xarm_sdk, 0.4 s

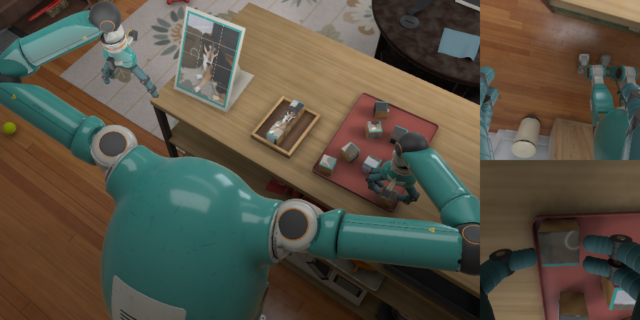R 382 -395 45, -1 0 -100, 13 99 0, 42, tips 0 -30 130, 12 29 131, -12 29 131. L 306 346 244, 0 0 -100, 0 -100 0, 126, tips 0 75 145, 12 -74 147, -12 -74 147. Base. Camera -295 -320 1191, 45 26 -85, 43 -90 -5
right.set_servo_cartesian([381.7, -394.7, 44.6, -179.8, -0.5, 172.8])
right.set_gripper_position(283)
right.move_thumb(0.0, -30.1, 129.8)
right.move_index(11.5, 28.7, 130.9)
right.move_middle(-11.5, 29.2, 130.6)
left.set_servo_cartesian([306.5, 346.1, 243.7, 179.8, 0.2, 0.0])
left.set_gripper_position(850)
left.move_thumb(0.0, 75.1, 145.4)
left.move_index(11.5, -74.1, 146.5)
left.move_middle(-11.5, -74.1, 146.5)
base.move(0.0, 0.0, 0.0)

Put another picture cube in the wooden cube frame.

right.set_servo_cartesian([382.0, -394.7, 39.2, -179.9, -0.4, 172.8])
right.set_gripper_position(284)
right.move_thumb(0.0, -30.5, 129.4)
right.move_index(11.5, 28.9, 131.0)
right.move_middle(-11.5, 29.5, 130.7)
left.set_servo_cartesian([306.3, 346.1, 243.8, 179.8, 0.2, 0.0])
base.move(0.0, -0.1, 0.0)
